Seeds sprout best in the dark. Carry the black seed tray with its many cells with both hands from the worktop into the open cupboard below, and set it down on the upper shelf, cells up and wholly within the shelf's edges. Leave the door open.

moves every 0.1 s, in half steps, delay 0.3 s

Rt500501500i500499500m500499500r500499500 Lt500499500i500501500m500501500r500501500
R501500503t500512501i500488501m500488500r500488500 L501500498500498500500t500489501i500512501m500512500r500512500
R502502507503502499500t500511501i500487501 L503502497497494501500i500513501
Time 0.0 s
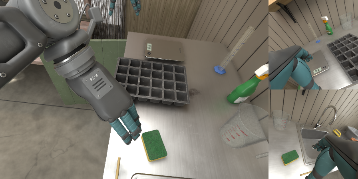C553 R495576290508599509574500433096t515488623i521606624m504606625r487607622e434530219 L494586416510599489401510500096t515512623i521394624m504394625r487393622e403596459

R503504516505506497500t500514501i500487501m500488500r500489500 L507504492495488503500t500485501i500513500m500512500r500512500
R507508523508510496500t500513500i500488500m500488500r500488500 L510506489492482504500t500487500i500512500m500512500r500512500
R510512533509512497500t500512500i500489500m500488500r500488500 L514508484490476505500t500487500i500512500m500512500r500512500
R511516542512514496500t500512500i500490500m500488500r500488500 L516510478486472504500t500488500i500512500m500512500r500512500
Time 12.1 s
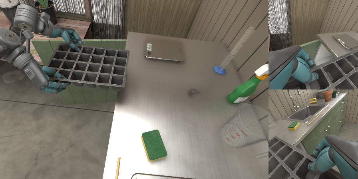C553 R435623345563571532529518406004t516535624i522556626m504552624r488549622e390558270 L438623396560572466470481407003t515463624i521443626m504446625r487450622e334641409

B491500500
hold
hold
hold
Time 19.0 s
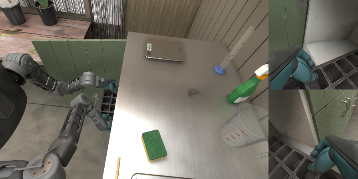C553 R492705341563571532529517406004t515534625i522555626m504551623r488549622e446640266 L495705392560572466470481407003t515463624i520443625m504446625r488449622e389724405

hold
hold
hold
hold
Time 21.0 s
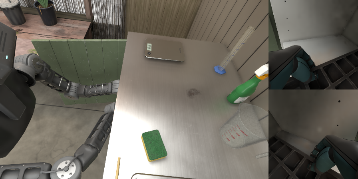C553 R531719340561573532529518406004t516534625i522555626m504551623r488549622e451663271 L534719390558574466470481407003t515463625i520443625m504446625r488449622e417717401

R530532498 L527534501
R510530497 L509530499
R501528498 L500528500
R500522500 L499524502
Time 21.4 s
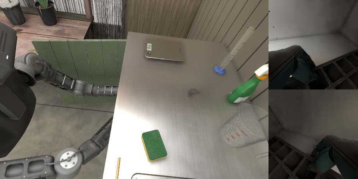C553 R543725339560573533528519406004t516534625i522555626m504551623r488549622e448667281 L546726390558574466470481407003t515463625i520444625m504446625r488449622e424713401

R502512501 L501514503
R500508500 L499512502499498502500i501508497m500504498r500502499
hold
hold
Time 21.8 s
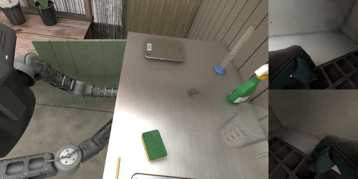C553 R543729339561572533528519406004t517534625i522554626m504551623r488549622e447669283 L546729390559573466470481407003t516464625i520444625m504447625r488450622e423713401

R496502499t499510497i498491497 L496508499t499490497i499505498m501502499
R496500499t499503499i499497499 L496504499t499496499i499502500m500501500r500501500
R496500499t500499500i500501500m500501500r500501500 Lt500501500i500499500m500499500r500499500
Rt500497500i501503500m500504500r500504500 L496504499t500503500i500497500m500497500r500496500
Rt500495500i501505500m500506501r500506500 Lt500505500i500495500m500495500r500494500
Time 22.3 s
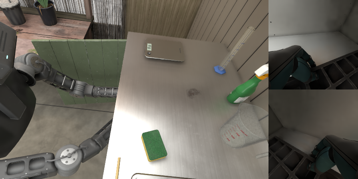C553 R543729339561572533529518406004t517533625i522555626m504551623r488549622e447669283 L547729390559573466471480406003t516464625i521444625m504447624r488450622e424713400

Rt498485499i500518499m500519501r500523500 Lt499516499i500483500m500487500r500481500
Rt498483499i499517500r500522501 Lm500482500
R500498500t498490500m500515501r499520500 L500498500t499510499r500485501
R501490498t499497500r500513500 L500490500m500491501r500490500
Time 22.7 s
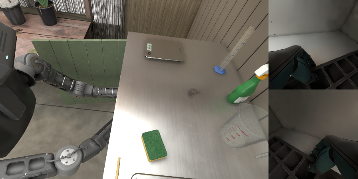C553 R543729339561573533528518406013t517529625i523559626m504556624r488554622e447669283 L546730390558574466471480406012t516468625i521440625m504443625r488445622e424713400

R499480497t500503500i499501500r500510500 L498478499r500488500
R500468500r500504500 L498464499r500492500
R502460501m500501500r500498500 L500454500r500498500
R502456501 L502448501r500502500
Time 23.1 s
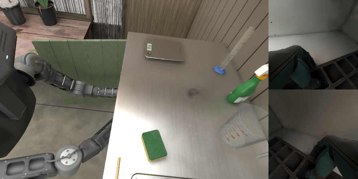C553 R543728339561573533529518406042t515516625i522574626m504573625r488576621e448668282 L546728390558574466471480406039t515481624i521426625m504426625r488428621e424713400

R496460501 L497448501
R481468500 L480460502e500498513
R461480501 L461470501
R439492506 L439482504
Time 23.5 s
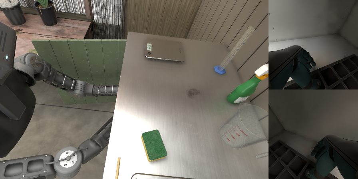C553 R543719339561572533529518406040t515519624i521574626m504574625r488576621e450664279 L546718390559574466471480406040t515481624i521426625m504426626r488424621e427711400

R423498507t500494500i500506500m500506500r500506500 L424488505t500506500i500493500m500494499r500494500
R411500506t500488500i500513500m500512500r500512500 L411494506t500512500i500487500m500487499r500488500
R404500508m500511500 L404498506m500489500e429528526
R401500509 L402500508
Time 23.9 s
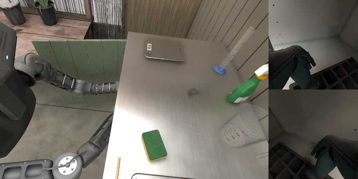C553 R533716340561572533529518406041t515519624i521574626m504575625r488576621e451663271 L537713391559574466471480406040t515481624i521426625m504425626r488425621e420715404

R403502510e502490482 L404500506
R413502507e503486491 L413500505
R426500505e503484497 L426500505
R447500505e503482503 L447500505
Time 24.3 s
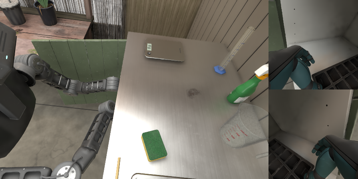C553 R513715341561572533529518406064t515507624i521587626m504586625r488587621e452662265 L517712392559574466471480406064t515493624i521413625m504414625r488413621e404721408

R466500505e502484505 L467500503
R484500503e501492503 L485500501
hold
hold
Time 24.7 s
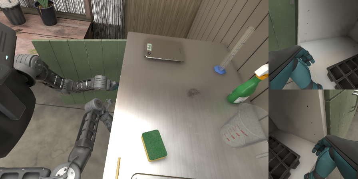C553 R499715342561572533529518406065t515507624i521587626m504586625r488587621e452659265 L502712393559574466471480406064t515493624i521413625m504414625r488413621e394723411

hold
hold
hold
hold
